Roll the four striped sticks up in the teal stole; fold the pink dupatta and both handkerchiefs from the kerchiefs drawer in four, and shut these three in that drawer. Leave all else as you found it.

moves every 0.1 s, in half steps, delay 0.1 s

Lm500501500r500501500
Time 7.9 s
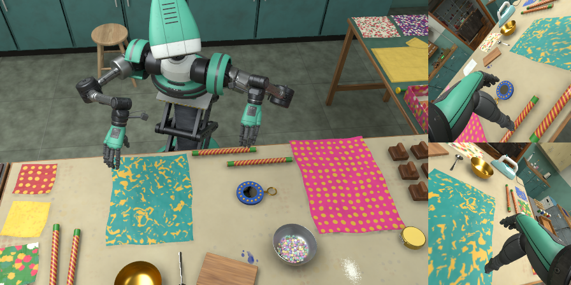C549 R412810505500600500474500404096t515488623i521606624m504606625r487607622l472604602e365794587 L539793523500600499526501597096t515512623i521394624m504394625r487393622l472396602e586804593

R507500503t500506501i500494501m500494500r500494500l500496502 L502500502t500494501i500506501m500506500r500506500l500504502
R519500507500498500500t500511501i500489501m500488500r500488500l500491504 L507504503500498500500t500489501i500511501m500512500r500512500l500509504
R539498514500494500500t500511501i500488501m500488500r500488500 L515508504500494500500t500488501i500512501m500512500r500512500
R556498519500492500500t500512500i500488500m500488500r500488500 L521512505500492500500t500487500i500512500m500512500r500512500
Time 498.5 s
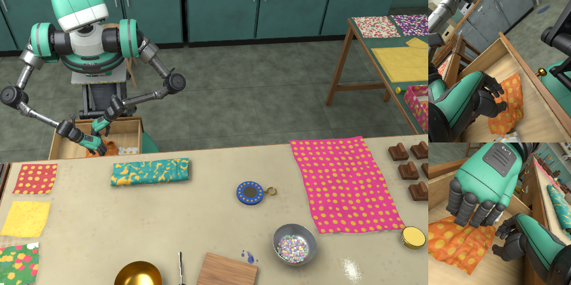C549 R364870559500600500600500510021t515529624i521565626m504564625r487565621l472567609e270815596 L368866585500600497598501520017t515469624i521437625m504437625r487439622l472436609e456827640

R490528512500504500500 L548496519504476501500t500498500i499500500m500501500
R492530511500504500500 L537498514504482499500t501494499i500502500m500501500
R494530511500504500500 L526498510502488500500t501490497i500505498m500503499
R495530509500504500500 L513498504502494500500t500501500i501500500m500500501
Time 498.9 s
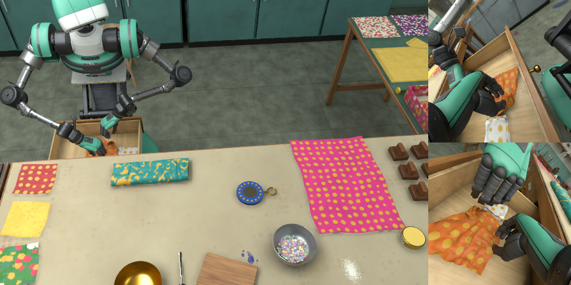C549 R362876562500600500600500507021t515529624i521565626m504564625r487565621l472567609e268818599 L377866589500600500594500535009t515463623i521440625m504439625r487439622l472437609e464822649

R495528507500504500500 Lt499506502i500498501m500500501
R497522505500504500500 L500500500
R499514504
R501508504
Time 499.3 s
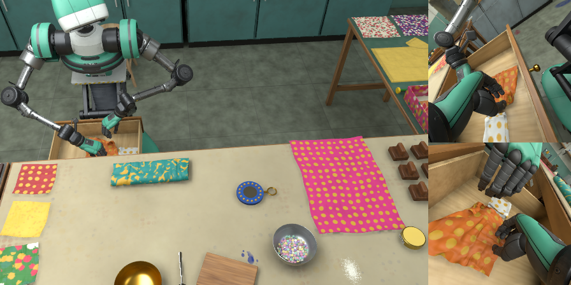C549 R362882563500600500600500504021t515529624i521565626m504564625r487565621l472567609e267820601 L378865589500600501593500536012t515467624i521439625m504439626r487439622l472437609e465821650

R500502502
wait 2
R500502500
R500506500
R500510500
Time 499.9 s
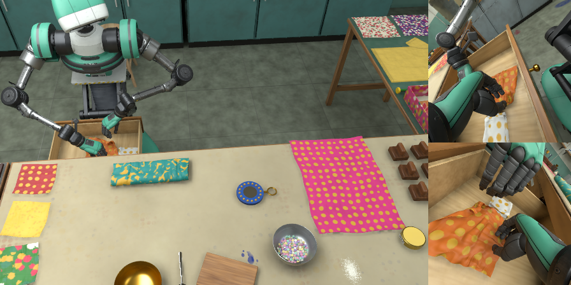C549 R362883563500600500600500504021t515529624i521565626m504564625r487565621l472567609e267820601 L378865589500600501593500536013t515467624i521439625m504439626r487439622l472437609e465821650

R500512500
R500512500
R500508500
hold
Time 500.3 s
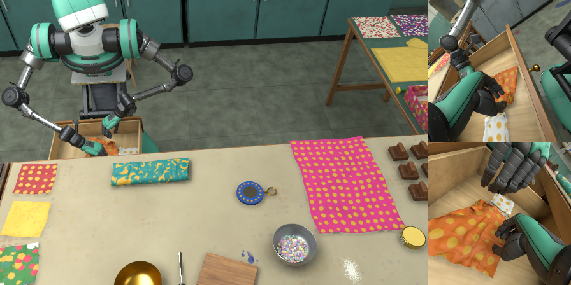C549 R362885563500600500600500504020t515529624i521564625m504564625r487565621l472567609e268821601 L378865589500600501593500536013t515467624i521439625m504439626r487439622l472437609e465821650

hold
R496506499t500497501i500504500m500504500r500503500l500503500
R493506495t500490501i500511500m500509500r500509500l500509500
R489506492t500482500i499518499m500514500r500514500l500514500
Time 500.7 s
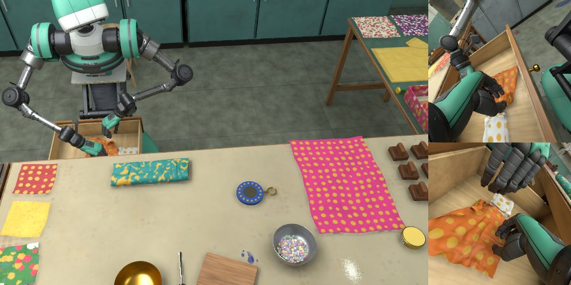C549 R362885563501600500600500504022t515529624i521566625m504566625r487567621l472569609e268821602 L378865589500600501593500536013t515467624i521439625m504439626r487439622l472437609e465821650

R486506490500498500500t500473499i499524498m500516500r500516500l501515500
R484506488500496500500t500472498i499521498m500514500r500513500l500513500
R484506488t500477498i500508500m499513500r500508500
R482506487500498500500t500484498i501498501m499511500
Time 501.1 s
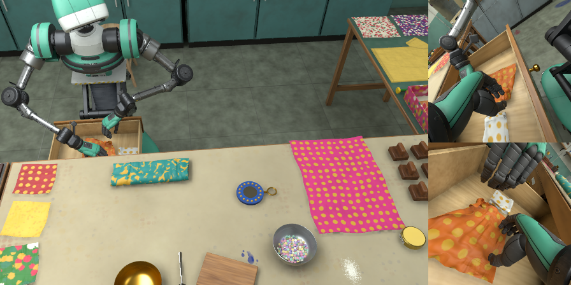C549 R359885561500600500600500506070t515503623i520592624m505583624r487585622l472588609e267821601 L378865589500600501593500536013t515467624i521439625m504439626r487439622l472437609e465821650

R484504486t500499501i501494502m499503501r500499500l501499500
R484504486500498502500t500514503i500493501m500495501r500494500l501493500
R484504486t500522502i500491500m500491500l500494500
R482504487500498502500t500522501i500490500m500491500
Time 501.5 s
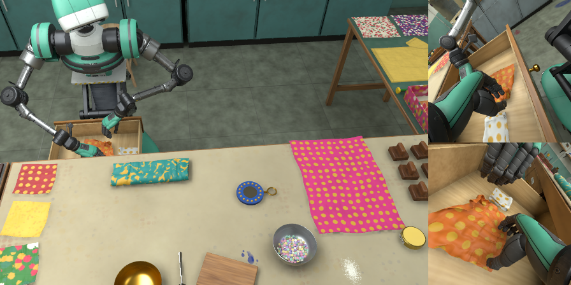C549 R356885558501600500600499507070t516501624i521586625m504586625r487583622l473584610e266820602 L378865589500600501593500536013t515467624i521439625m504439626r487439622l472437609e465821650

R484506486500496500500t500518499i500493500m500494500r500497500l500499500
R486506488t499511499i500495500m500494500r500494500l500495500
R486506488500498500500i500495500m500493500r500491500l500491500
R486506488500498500500t498501500m500493500r500491500l500491500
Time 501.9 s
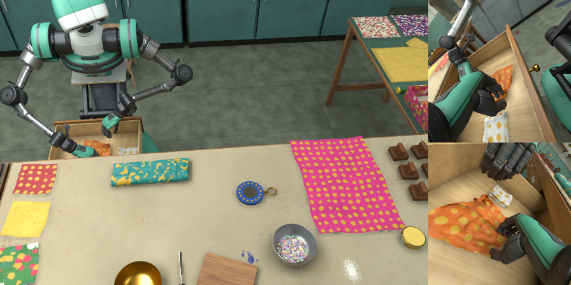C549 R353885556500600500600500509042t517520624i521577625m504577625r487577622l472579610e266820601 L378865589500600501593500536013t515467624i521439625m504439626r487439622l472437609e465821650

R484506488500498500500i500496500m500495500r500493500l500493500
R486506490500498500500m500496500r500495500l500495500
R491506493i500497500r500496500l500496500
R493506495m500498500r500497500l500497500
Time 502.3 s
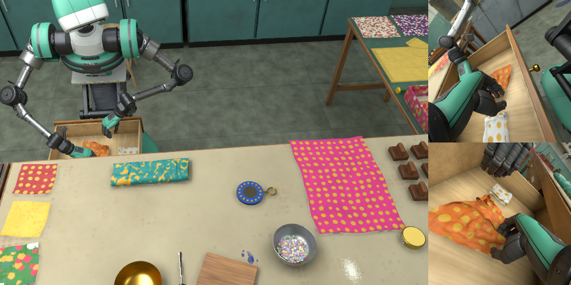C549 R351885554500600500599500510035t516522624i521573625m504570625r487568622l472570610e266819601 L378865589500600501593500536013t515467624i521439625m504439626r487439622l472437609e465821650

Ri500498500r500497500l500498500
Ri500498500m500499500l500498500
Rm500499501
Rr500499500
Rt499500500i500497500m500498500r500499500l500499500
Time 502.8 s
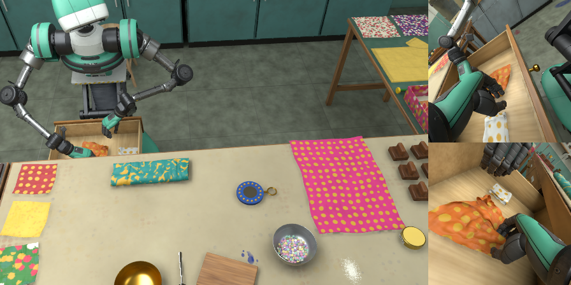C549 R350885553500600500599500510033t516522624i521571625m504568625r487565622l472567610e266819601 L378865589500600501593500536013t515467624i521439625m504439626r487439622l472437609e465821650

R498502500t500506499i500495499m500497499r500498500l500498500
R498498500t500512498i500492499m500495499e497492496
R498490500t501515497i500491498m500495499
R498482500t501512497i500493498m500495499r500498500l500498500
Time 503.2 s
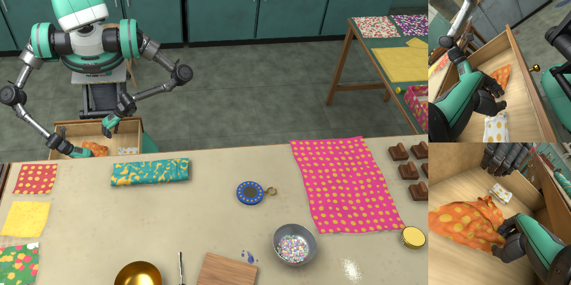C549 R350885553500600500599500511019t516530623i521564624m504564624r487563622l472565610e265819601 L378865589500600501593500536013t515467624i521439625m504439626r487439622l472437609e465821650

R498480502t500509498i500494499m500495499r500496500l500496500
R498478502m500496500
R494484503t500504500i500497500m500497500r500497500l500497500
R488490504t500503500i500496500m500497500r500497500l500497500
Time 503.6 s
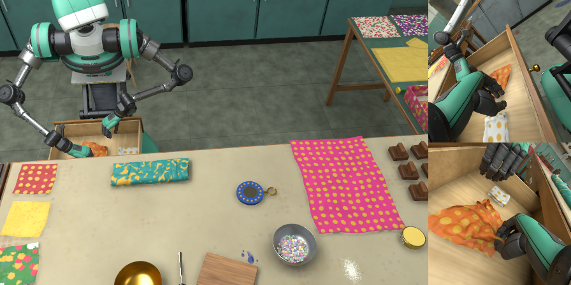C549 R350880553500600500599500510002t516540620i521557623m504558624r487559622l472561610e264817601 L378865589500600501593500536013t515467624i521439625m504439626r487439622l472437609e465821650

R485496504t500503500m500496500r500496500l501496500
R482502503t500504499i499496499m500496500r500496500l501496500
R486504500t500503499r500496500l500496500
R490502500t500501500i500497500r500497500
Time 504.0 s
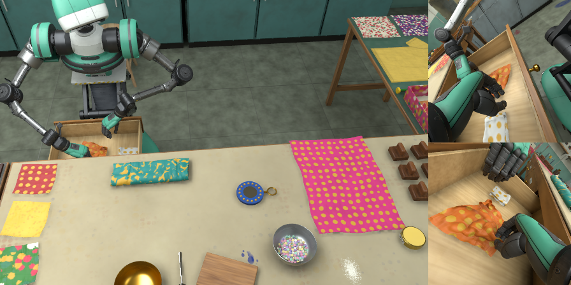C549 R346880554500600500599500511000t516541621i521556624m504555624r487554622l473556610e261816602 L378865589500600501593500536013t515467624i521439625m504439626r487439622l472437609e465821650

R494504501t500498501i500498500m500499500l500498500 L500500500
R498508500t499496501i500499500r500498500
R500512500t499496502m500499501l500498500
R500516500t499496502i500501501
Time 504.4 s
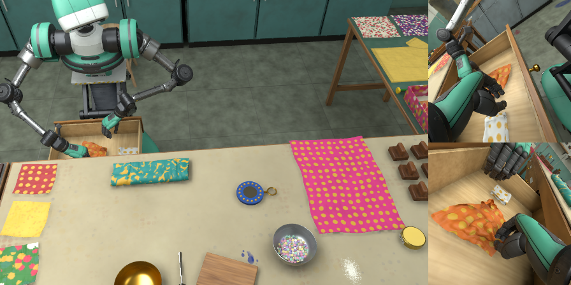C549 R345881554500600500599500511001t516538622i520555624m504554624r487551622l472554610e261816603 L378865589500600501593500536013t515467624i521439625m504439626r487439622l472437609e465821650

R498518500
R498516502r500499500l500499500
R500512500i500499500m500499500r500498500l500498500 L498500498498498502500
R500508500 L497502494498496502500
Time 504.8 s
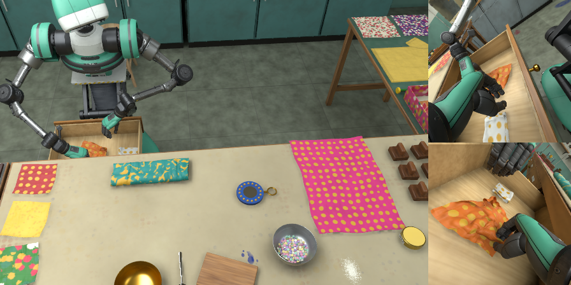C549 R345885554500600500599500511004t515535624i520556625m504553625r487550622l472552610e261818603 L378866589500600500593500536013t515467624i521439625m504439626r487439622l472437609e465821650

R496506499 L496504488499494504500
R491506497r500499500 L493504483497492507500
R485506494502500498500 L491504481497490507500
R479506493501500496500 L489504482497490507500
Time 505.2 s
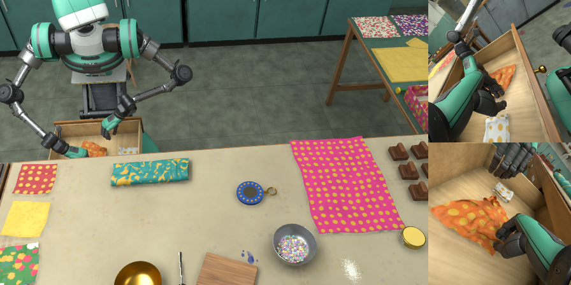C549 R344885554501600500599499511002t515536624i520555625m504552625r487549622l472551610e261818603 L377866586496600499591504541013t515467624i521439625m504439626r487439622l472437609e464822651

R477506494 L489504482495490507500
R474506492499500496500 L491506483495490507500
R476506492501500496500 L491506483497490507500
R479506493 L491504483497490507500
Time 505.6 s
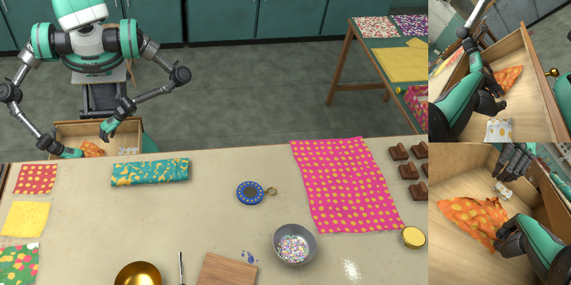C549 R340885552504600500599496511000t516538623i520555625m504552625r487548622l472550610e259818605 L375868583491599495587510547013t515467624i521439625m504439626r487439622l472437609e463824652

R481506495502500498500 L494502487497492505500
R485506496 L496502490498496502500
L497502494498498502500
R494506499
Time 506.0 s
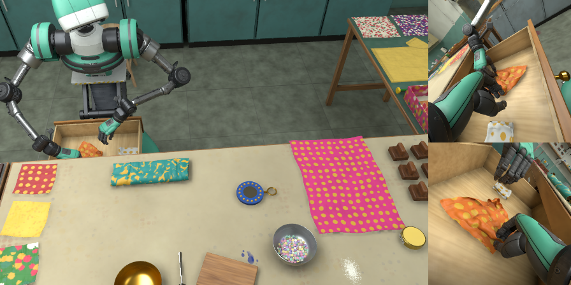C549 R337885551506600500599494511000t516539623i520555625m504552625r487548622l472550610e258818605 L373868580488599493585514551013t515467624i521439625m504439626r487439622l472437609e461826652

Rt499496501
L500498500
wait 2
R498506500 L495500495500498500500
L490500487500496500500
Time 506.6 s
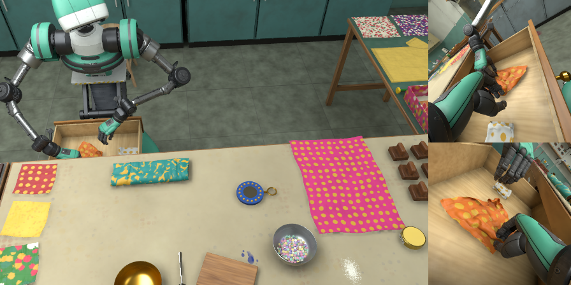C549 R337885551506600500599494511000t516539623i520555625m504552625r487548622l472550610e258818606 L373868580488599493585514551013t515467624i521439625m504439626r487439622l472437609e461826652

L485500480498494502500
L480502475498492502500
L475504472498492502500
L473502470498492502500
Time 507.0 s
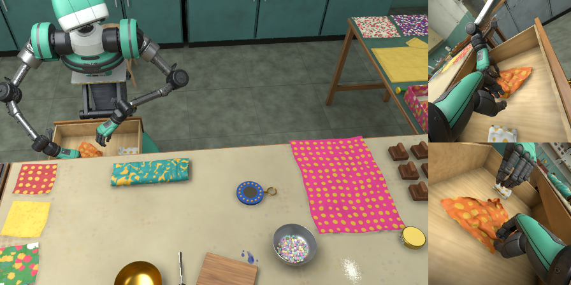C549 R337885551505600500599494511000t516539623i520555625m504552625r487548622l472550610e258818605 L370868576487599492582516555013t515467624i521439625m504439626r487439622l472437609e458829650

L473504470498490502500
L473504472498490502500
L472508474498492500500
L472512474500492500500
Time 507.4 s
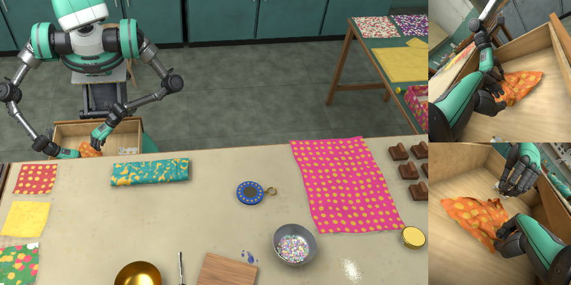C549 R337885551505600500599495511000t516539623i520555625m504552625r487548622l472550610e258818605 L364869570486598490578518560013t515467624i521439625m504439626r487439622l472437609e451834646

L472518478500492500500
L475524482500494500500
L482530487
L487534492500498498500
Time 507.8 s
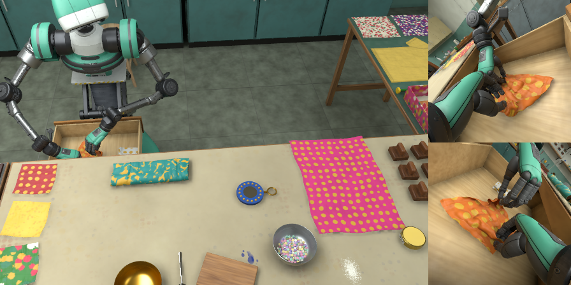C549 R337885551505600500599495511000t516539623i520555625m504552625r487548622l472550610e258818605 L358873565486598489575517564013t515467624i521439625m504439626r487439622l472437609e444837643

L491538497502498498500
L496536499502500498500
L500528498502500498500
L500518498502500498500
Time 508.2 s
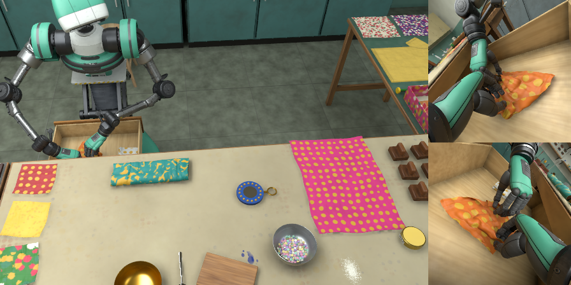C549 R337885551505600500599495511000t516539623i520555625m504552625r487548622l472550610e258818605 L356881564488599490574516565013t515467624i521439625m504439626r487439622l472437609e441839643

L498508500
hold
hold
hold
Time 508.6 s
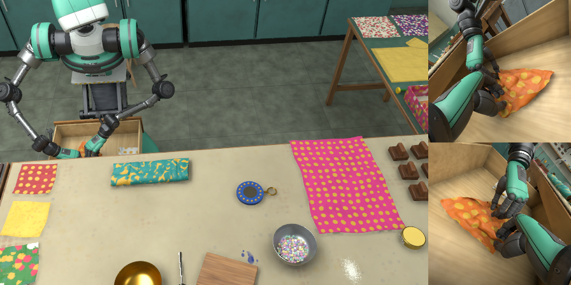C549 R337885551505600500599494511000t516539623i520555625m504552625r487548622l472550610e258818605 L356883564489599491574514565013t515467624i521439625m504439626r487439622l472437609e440840643

L503502504502500498500
L503502508
L504502514503500495500
L507504517505500495500
L509504521505500495500
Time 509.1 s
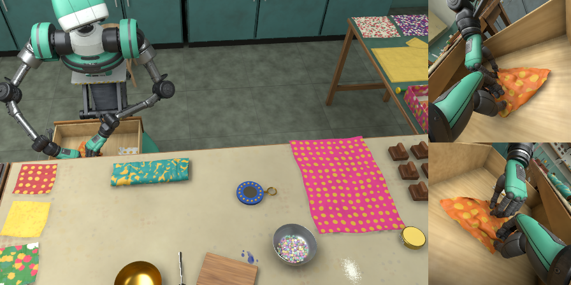C549 R337885551505600500599494511000t516539623i520555625m504552625r487548622l472550610e258818605 L357884566491599492575512565012t515467624i521439625m504439626r487439622l472437609e440840643

L510502523505502495500
L510502525505506495500
L510502523503506495500t501503501
L512502522503506495500t501504501
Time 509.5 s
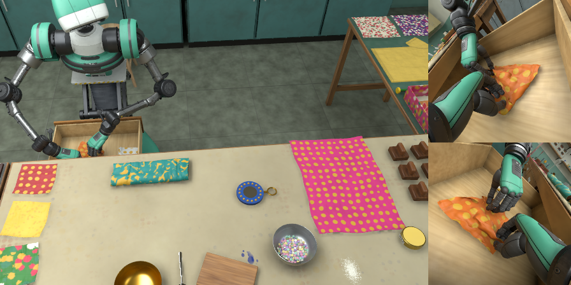C549 R337885551506600500599494511000t516539623i520555625m504552625r487548622l472550610e258818605 L359884571494600496576507564011t515465624i521439625m504439626r487439622l472437609e443839645

L512502522503508495500
L512500522503510495500
L510500523505510495500t500505501
L509500521505510495500t500505501
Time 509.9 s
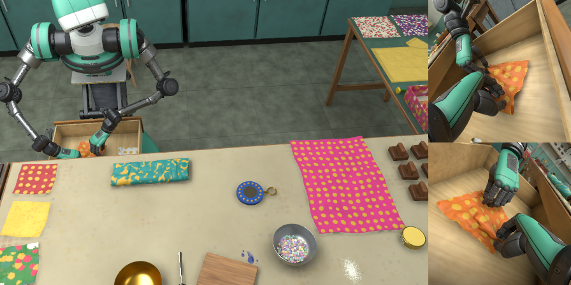C549 R337885551506600500599494511000t516538623i520555625m504552625r487548622l472550610e258818605 L362884576498600498580503560011t515466624i521439625m504439626r487439622l472437609e446837646

L509500521503510495500
L510500523503510495500t500502500
L510500523503510495500t500499500
L510500523503510495500
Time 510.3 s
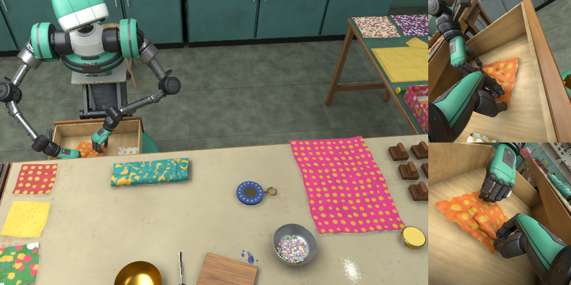C549 R337885551506600500599494511000t516538623i520555625m504552625r487548622l472550610e258818605 L364884581501600501584498554015t515470625i521439625m504439626r487439622l472437609e449836646

L508502523503512495500t500498500
L508502523503514495500
L507502521505512495500
L507502517503510495500
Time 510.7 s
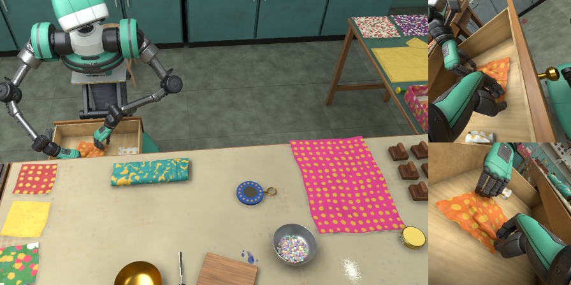C549 R337885551506600500599494511000t515538623i520555625m504552625r487548622l472550610e258818605 L366884586505600502589495546014t515468625i521438626m504439626r487439622l472437609e451834647

L504502512501508496500
L501502506502504498500
L500502502
Lm500499500
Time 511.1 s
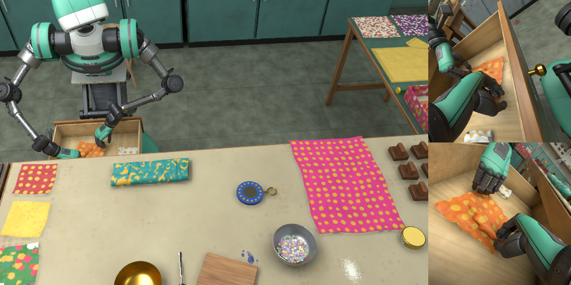C549 R337885551506600500599494511000t515538623i520555625m504552625r487548622l472550610e258818605 L367884588507600504591492541013t515468625i521439625m504440625r487439622l472437609e452833647

hold
L500500500
R498504500 L502494498500500502500
R498502500 L501486494499502504500
R500498500 L501480482495506509500
